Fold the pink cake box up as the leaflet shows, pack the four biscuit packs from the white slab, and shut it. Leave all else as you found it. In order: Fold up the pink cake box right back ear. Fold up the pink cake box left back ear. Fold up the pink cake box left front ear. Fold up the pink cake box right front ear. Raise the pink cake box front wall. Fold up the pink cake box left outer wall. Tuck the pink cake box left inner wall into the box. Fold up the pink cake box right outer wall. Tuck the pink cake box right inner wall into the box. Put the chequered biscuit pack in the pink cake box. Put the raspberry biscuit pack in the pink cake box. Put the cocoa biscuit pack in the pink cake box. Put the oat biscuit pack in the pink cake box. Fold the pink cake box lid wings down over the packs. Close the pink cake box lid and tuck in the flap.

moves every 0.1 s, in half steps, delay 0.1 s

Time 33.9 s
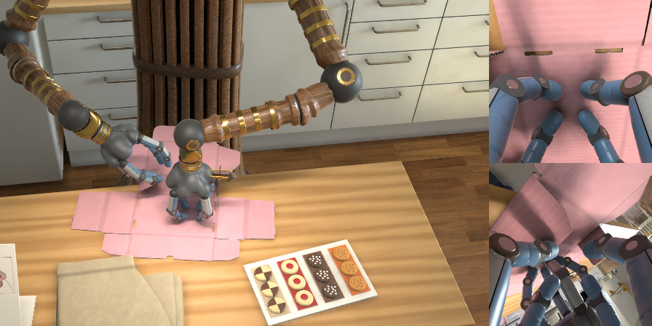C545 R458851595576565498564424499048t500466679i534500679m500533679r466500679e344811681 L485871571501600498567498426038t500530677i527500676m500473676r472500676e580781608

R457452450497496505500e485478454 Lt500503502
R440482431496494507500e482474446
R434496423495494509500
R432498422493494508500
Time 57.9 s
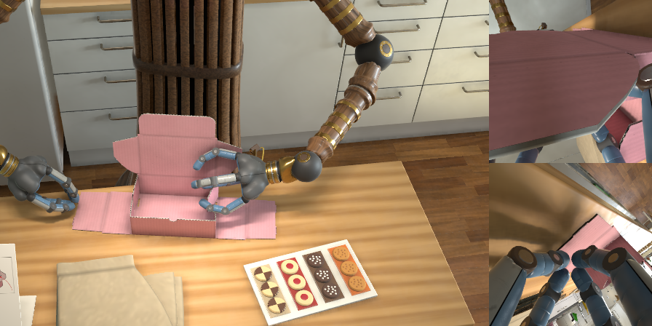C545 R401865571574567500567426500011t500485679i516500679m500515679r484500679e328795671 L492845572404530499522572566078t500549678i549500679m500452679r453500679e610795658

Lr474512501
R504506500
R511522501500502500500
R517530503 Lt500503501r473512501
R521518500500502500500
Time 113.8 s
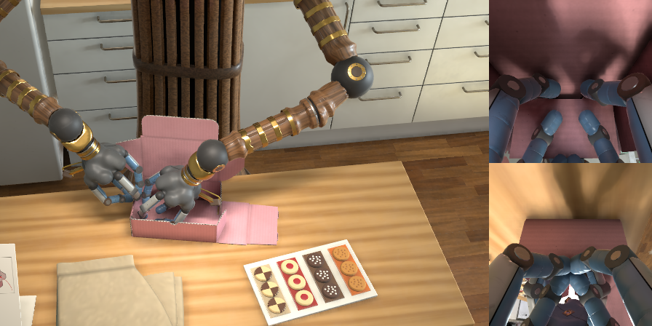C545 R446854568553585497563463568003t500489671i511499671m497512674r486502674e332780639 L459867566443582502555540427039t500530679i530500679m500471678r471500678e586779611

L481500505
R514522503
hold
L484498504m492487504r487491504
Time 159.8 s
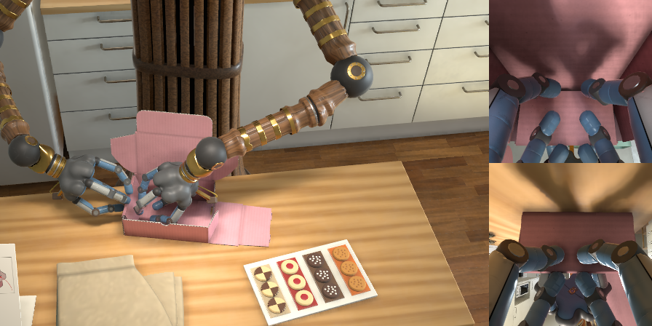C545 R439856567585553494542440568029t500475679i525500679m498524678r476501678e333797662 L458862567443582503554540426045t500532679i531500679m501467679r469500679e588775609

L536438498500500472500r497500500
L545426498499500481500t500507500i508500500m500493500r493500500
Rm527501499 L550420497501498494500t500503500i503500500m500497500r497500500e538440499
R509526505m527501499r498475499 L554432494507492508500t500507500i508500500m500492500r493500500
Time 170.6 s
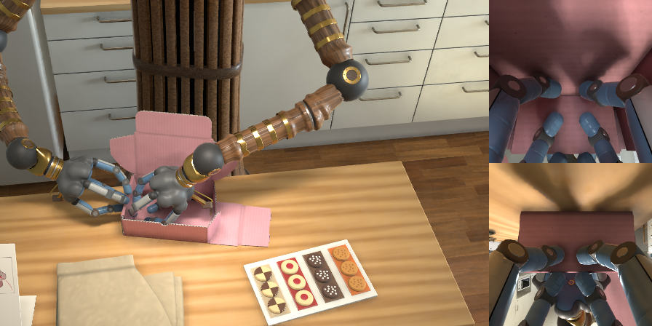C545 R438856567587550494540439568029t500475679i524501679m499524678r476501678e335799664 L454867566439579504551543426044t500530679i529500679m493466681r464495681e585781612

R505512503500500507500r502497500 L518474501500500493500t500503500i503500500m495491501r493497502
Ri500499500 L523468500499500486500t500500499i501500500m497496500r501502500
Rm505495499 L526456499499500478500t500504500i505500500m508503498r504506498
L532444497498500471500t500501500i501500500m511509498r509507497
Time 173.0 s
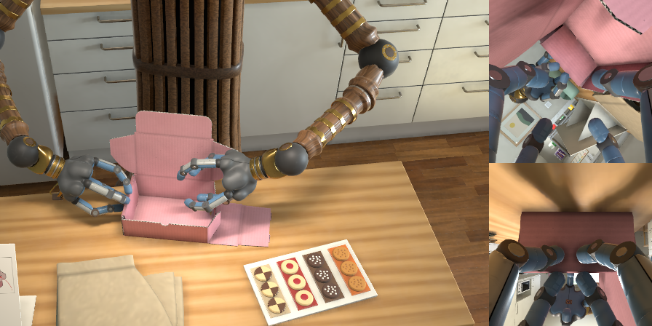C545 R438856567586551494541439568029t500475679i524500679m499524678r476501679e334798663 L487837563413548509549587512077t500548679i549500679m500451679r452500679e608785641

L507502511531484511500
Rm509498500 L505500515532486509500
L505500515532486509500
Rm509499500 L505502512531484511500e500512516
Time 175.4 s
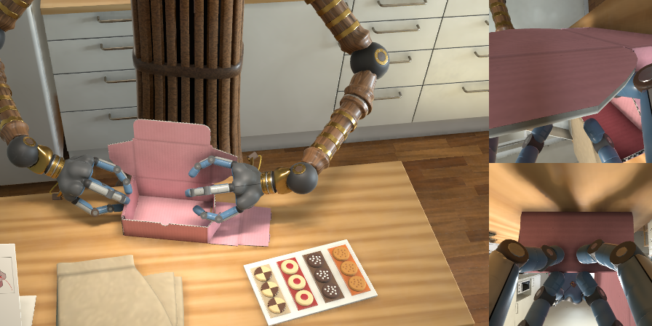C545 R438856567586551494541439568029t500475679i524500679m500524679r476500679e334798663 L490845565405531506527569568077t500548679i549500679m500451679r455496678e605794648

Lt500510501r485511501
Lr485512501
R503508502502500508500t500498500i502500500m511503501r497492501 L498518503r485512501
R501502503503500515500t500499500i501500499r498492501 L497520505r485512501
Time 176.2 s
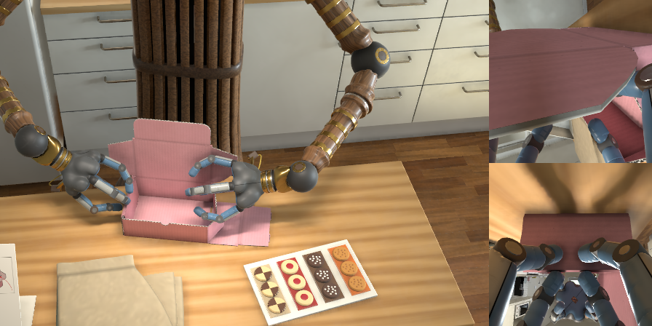C545 R439855567572569495554449567033t500473679i527500679m503525677r475498677e328786653 L490845566405532506527570566078t500549678i549500679m500451679r451500679e606794649

R522512501503500539500t500496501i504500500m507512503r487495502e500430412
R516512500503500539500t500497500i503500500m505508501e512438415 Le483520502
R512508500501500538500i503501500m500505500r496500500
R512510500501500538500t500499500m498502500r502506500
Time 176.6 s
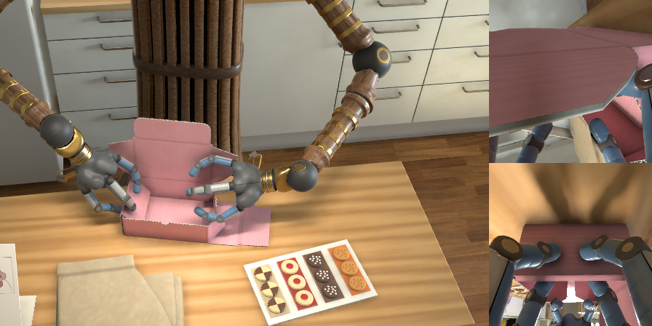C545 R442858567550587497566464566050t500468679i531499679m510538680r463493680e330773635 L490845566405532505527569567078t500549679i549500679m500451679r451501679e607793648

R511514501501500538500m496499500r504507500
R509518501501500538500m496497499r505504499 Lr487509501
R509520501503500539500m499496499r503502499 Lt500508501r488509501
R507522500503500539500m498495499r502501499
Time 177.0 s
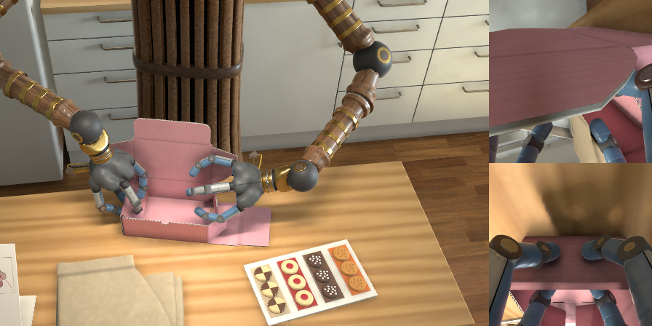C545 R443862567524597498574483565049t500468679i532500679m505537680r467499679e340766619 L490845566405532505527569567078t500549679i549500679m500451679r450501679e607793648

R507522500502500536500m497495499 Lt500507501
R505520499502500533500m497495499 Lr489509501
R502514501502498524500m497496499e553484456
R492508502500498512500m497497499
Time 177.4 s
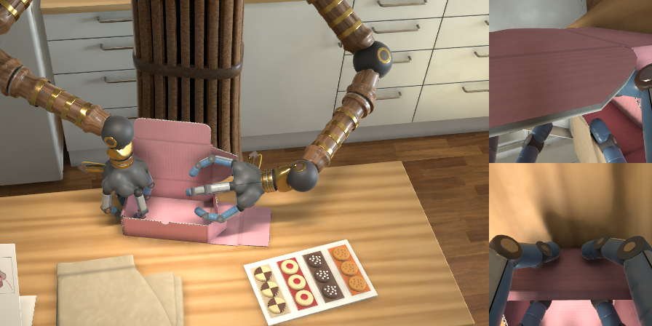C545 R443866567501600500576499565044t500468679i532500679m501532679r468500679e353762607 L490845566405532505527569567078t500549679i549500679m500451679r450501679e607793648

R486504501 Lr490508501
R486502501
R487502502
R487502502 Lr490508500
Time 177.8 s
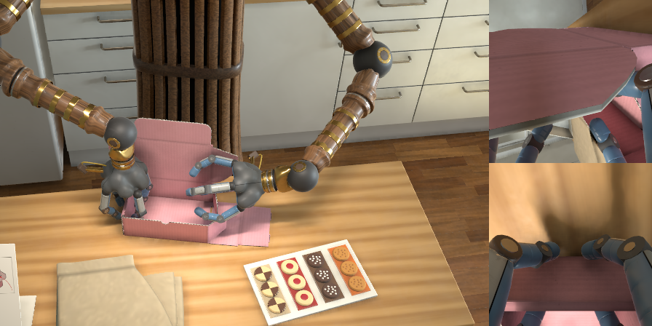C545 R441867567499600500575500566043t500468679i532500679m499531679r468500679e352761608 L490845566405532505527569567078t500549679i549500679m500451679r450501680e607793648

R490502501 L494520506r491508500
R493502500m501499500
R495502501r501499500 Lr490507500
hold
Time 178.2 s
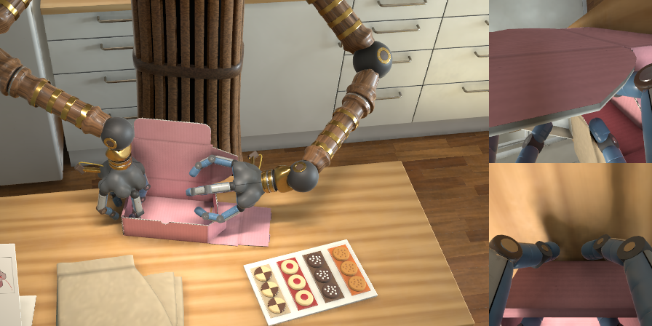C545 R440867567499600500575500566044t500468679i532500679m498532679r467501679e351761608 L490845566405532505527569567077t500548679i549500679m500451679r452500679e607793648

Rr501498500
Rm502498500
Rr502498500
R496502500m503498500
R493506500m503498499 Lr489507501
R493510500r502497499 Lt500508502
R492514502m504498499
R492514502m504498499
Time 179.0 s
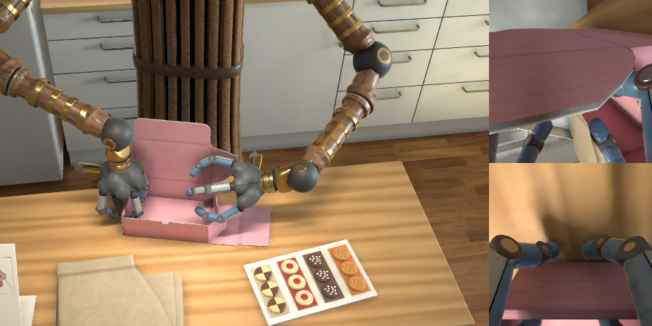C545 R439868567500600500575500566044t500468679i532500679m499532679r467501679e351762609 L490845566405532506527569567077t500548679i549500679m500451679r452500679e606793648

R493512500r503497499
R493512500r503496499 Lt500509501
R493510500m505497499
R493508500 Lr488508502
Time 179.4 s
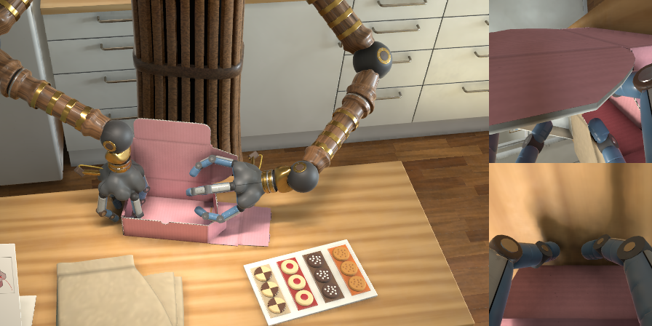C545 R439870567500600500575500566045t500468679i532500679m499533679r467501679e351763609 L490845566405531506527569567077t500548679i549500679m500451679r452500679e606793648

Rr504496499
Rm505496499
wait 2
L493518505t500512501i502500500m500498500r488508500
Rr504496499 L490516506t500510501i499500500m500500499r490508500
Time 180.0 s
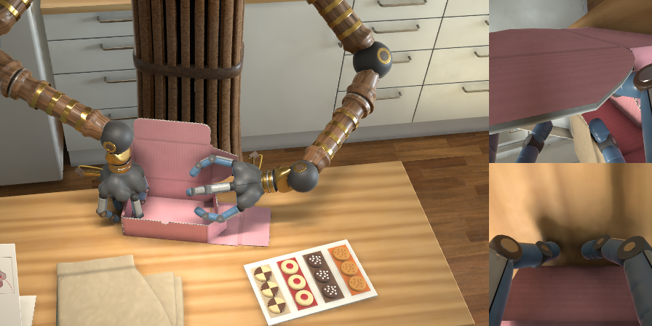C545 R440870567500600500575500566045t500468679i532500679m500532679r468501679e351763609 L490845566405532505527569567078t500549679i549500679m500451679r450500680e606793648

R490506501 L487514506t500515501i504500500m500496500r486507500
L484514507r485507500
R489508503r503495499 Lt500514501
R489510503 Lr487506499
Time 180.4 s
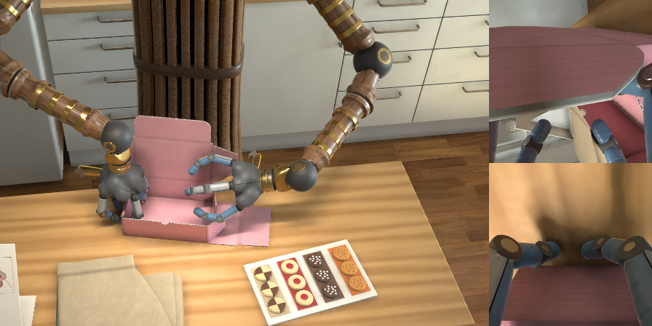C545 R440870567500600500575500566044t500468679i532500679m500532679r468500679e351763609 L489844566405532506527569567086t500553679i553500679m500448679r446501679e606793648

Rm504495499 L490518506
Lr490506500
Rm505496499 Lr491506500
Lt500500499i495500499m500504499r500501500
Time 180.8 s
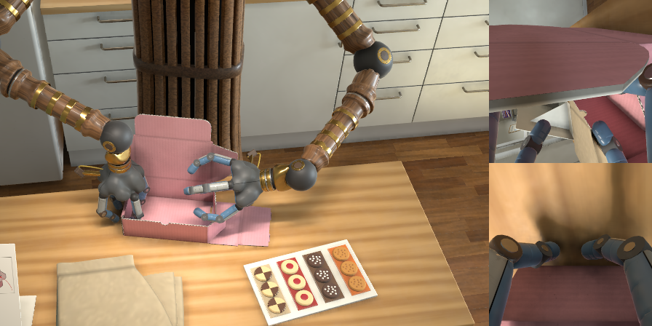C545 R440870568501600500575500566044t500468679i532500679m500532679r468500679e351763609 L489844566405532506527569567087t500554679i553500679m500447679r444501679e607792648

Lt500494499i491500498m500509498r507500499
R491510499r504496499 Lt500493499i489500497m500511497r510500498
R496510500 Li494500498m500506498
R502508501 Lt500502501i500499500m501500500r500503500
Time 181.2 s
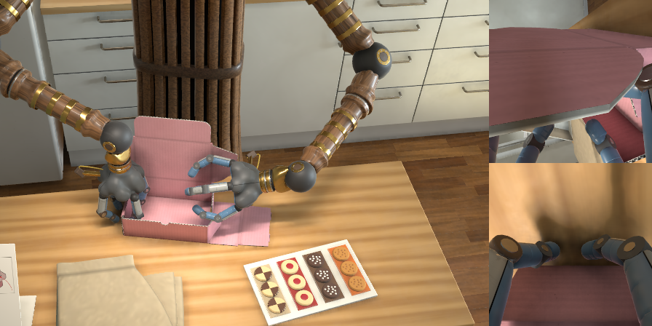C545 R440871567501600500575500566043t500468679i532500679m501531678r469499678e351764609 L488845566405531506527569568067t500544677i543500677m500457677r457496676e606794648

R506508501 Lt500505501i504500501m500496501r495504502
R511506501 Lt500506501i505500501m500495501r493504502
R515504502m500499500r500499500 Lt500507501i505500501m500495501r492504502
R515502502m499501501r498501501 Lt500507502i504500501m500496501
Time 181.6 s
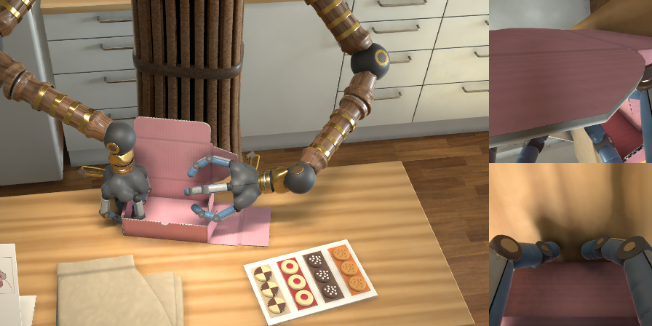C545 R442871567500600500575500566039t500468679i532500679m505527677r473496677e353764608 L488845566405530506526569568072t500544677i548500677m500452677r457497677e605794648

Rm498503501r496502501 Li503500501m500497501r493503502
Rm497504502r496503502
Rm496504502r495503502 Lt500506501i502500500m500498500r493503501
Rm496505502r495503502
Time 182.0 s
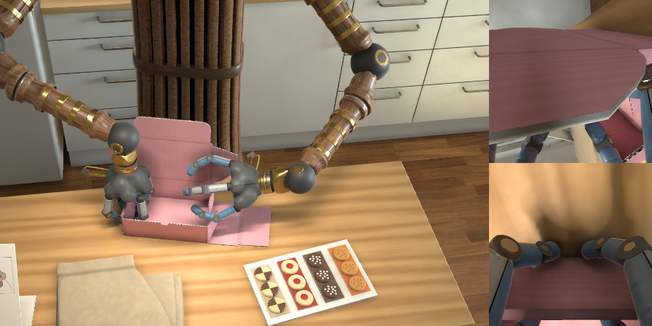C545 R443871567499600500575500566041t500468679i532500679m502529678r471498678e354764607 L488845566405530506526569568076t500546678i550500678m500450678r455496678e605794648

Li501500500
Rm497505502r495502502
Lr494504501
Rt500499500i501500500m498506502r494502502
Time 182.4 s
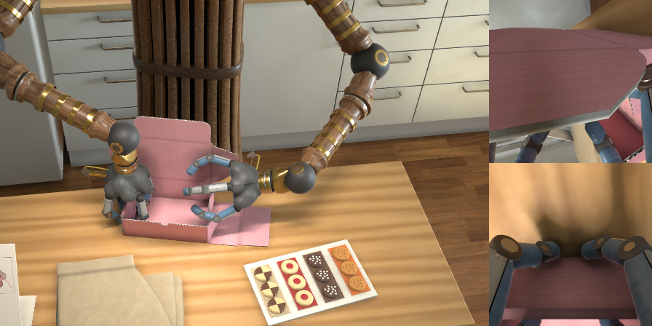C545 R443871567499600500575500566042t500468679i532500679m500530678r469500678e354764607 L488845566405530506526569568077t500546677i551500678m500449678r454496678e605794648

R499496502507500500500t500497500i502500500m498508502r492502502
R496484502517500498500t500499500i501500500r493501502
R494476506526502499500t500495500i504500500m501506500r491500501e516486484 Lt500507501
R493472508533502498500t500499500i501500500m502499499r499499499
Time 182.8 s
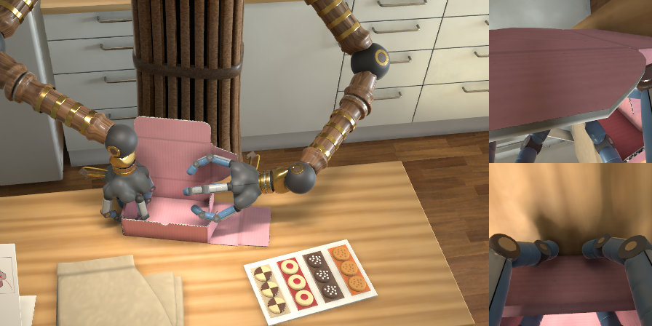C545 R443868568500599511576492565052t500466679i534500679m498538680r461501680e355762606 L488845566405530506526569568078t500546677i551500678m500449678r454496678e605794648

R493470508538500499500t500494500i506500500m502502499r496499499
R493470508538500499500t500499500i502500500m501499500r501499499 Lr494504501
R493472508536500498500t500493500i507500500m500505500r495499499
R492474509537500496500r496499499
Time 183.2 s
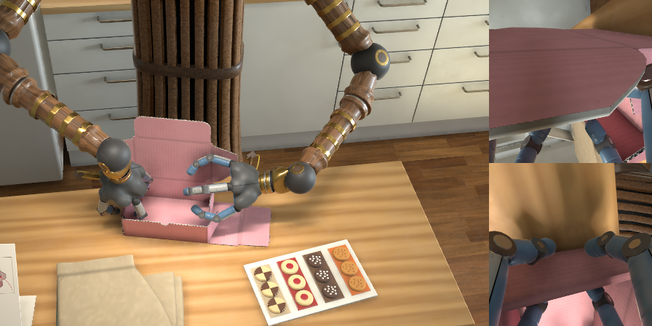C545 R441861570502593538576474560057t500461679i538500679m500538679r458501679e360762603 L488845566405530506526569568078t500546677i551500678m500449678r454496678e605794648

R493478508537498496500
R495484504534496497500r498499499e549508479
R495490501526492494500r500499499e542504483
R491492499519488490500r501499500
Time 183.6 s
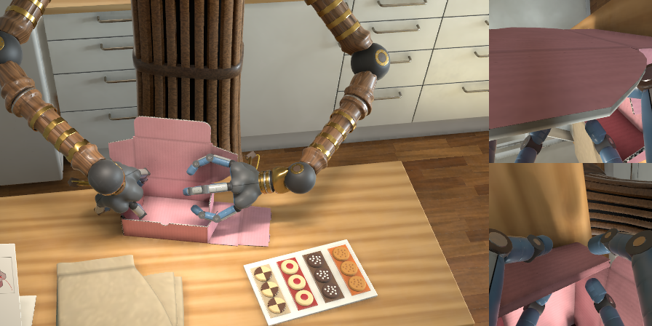C545 R440857572504580559572457554066t500457679i542500679m500542679r453500678e368764600 L488845566405530506526569568078t500546677i551500678m500449678r454496678e605794648

R486496501511486488500r503499500
R482502499504486489500
R482504499501488491500r505499500
R486504501499492495500r506499499
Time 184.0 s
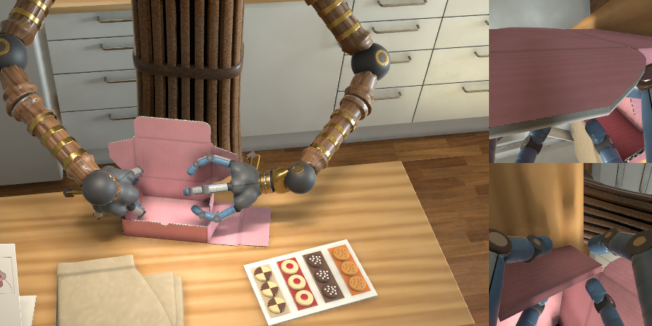C545 R437857572504577564562448558066t500457679i542500679m500542679r453500679e370765600 L488845566405530506526569568078t500546677i551500678m500449678r454496678e605794648

R492502502499496497500
R495502501m501499499r507499498
Rr508499498
hold
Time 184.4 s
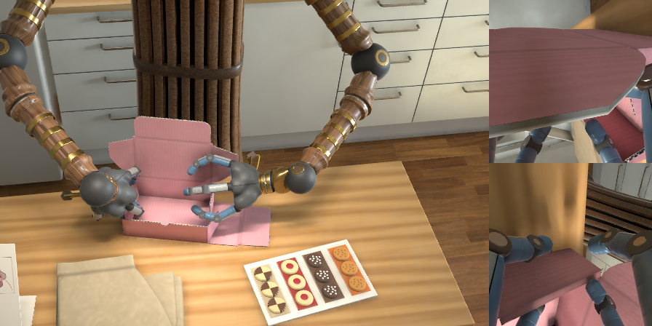C545 R437857571504576564560447559068t500457679i542500679m499544679r454500679e369766600 L488845566405530506526569568078t500546677i551500678m500449678r454496678e605794648

Rr508499498
Rm502497499r508499498
hold
Rm502496499r508499498
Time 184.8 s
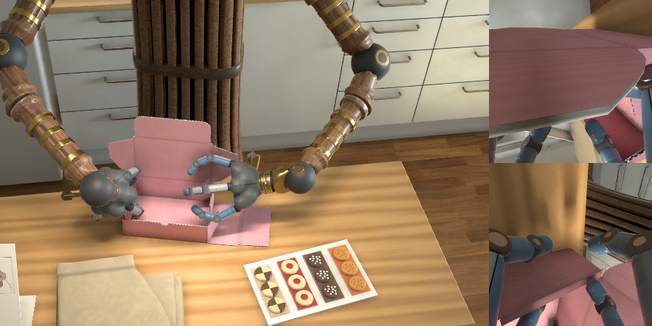C545 R437857572504576564561447559068t500457679i542500679m499545679r456500679e369766600 L488845566405530506526569568078t500546677i551500678m500449678r454496678e605794648

Rm502496499
R496500502499500502500 L497512505
R494500503500502504500 L498514508
R494504503500504504500m502495499
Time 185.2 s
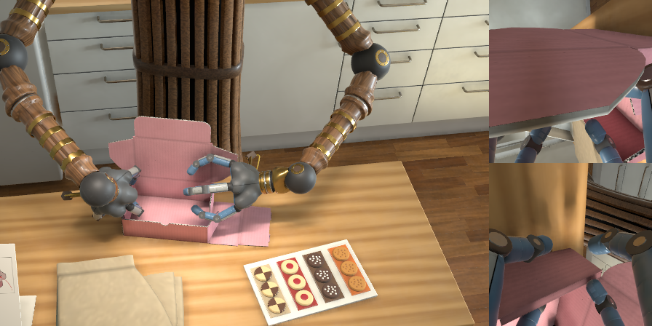C545 R437857572504576564561447559068t500457679i542500679m500544679r457500679e370766600 L488845566405530506526569568077t500545677i551500678m500449678r454495678e605794649

R494508503r507499497
R494514503498502503500
R493518505498502503500m501494499
R493522505m500493499
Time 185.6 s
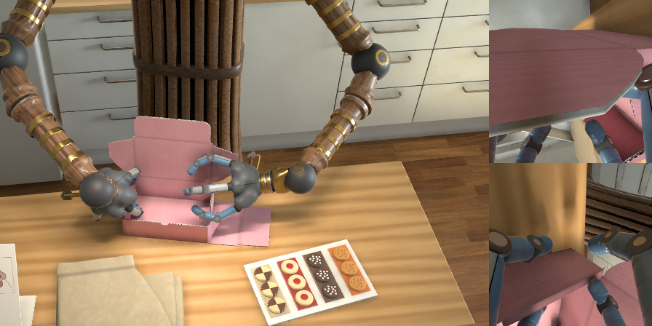C545 R437858571505576565563447557069t500457679i542500679m502546679r458501678e370767600 L488845566405530507526569568077t500545677i551500678m500449678r453495678e605794648

R493524505
R493522508m498491500
Rm497489500r504496500
Rm496488500r503495500
